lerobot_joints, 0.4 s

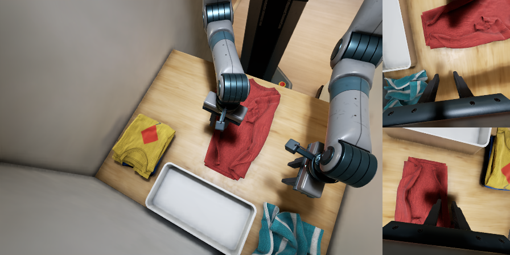R joints 16 -5 -22 93 -9 -108 29, 543 -93 90, 8 -13 -99, -16 -98 12, 33. L joints 32 -1 -6 77 7 -108 -91, 651 171 132, -1 -9 -100, -99 15 0, 46. Torso joints 930. Camera 789 -23 812, -27 -21 -94, -31 94 -12
{"right_j1.pos": 15.9, "right_j2.pos": -5.5, "right_j3.pos": -21.9, "right_j4.pos": 93.0, "right_j5.pos": -8.5, "right_j6.pos": -107.8, "right_j7.pos": 29.0, "right_grip.pos": 26, "left_j1.pos": 31.6, "left_j2.pos": -1.2, "left_j3.pos": -5.8, "left_j4.pos": 76.8, "left_j5.pos": 7.3, "left_j6.pos": -108.2, "left_j7.pos": -90.9, "left_grip.pos": 36, "t1.pos": 930.2}

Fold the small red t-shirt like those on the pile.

{"right_j1.pos": 6.2, "right_j2.pos": -1.6, "right_j3.pos": -18.4, "right_j4.pos": 109.8, "right_j5.pos": -4.0, "right_j6.pos": -115.0, "right_j7.pos": 25.8, "right_grip.pos": 28, "left_j1.pos": 31.6, "left_j2.pos": -1.2, "left_j3.pos": -5.8, "left_j4.pos": 76.6, "left_j5.pos": 7.3, "left_j6.pos": -108.1, "left_j7.pos": -90.9, "left_grip.pos": 36, "t1.pos": 930.2}
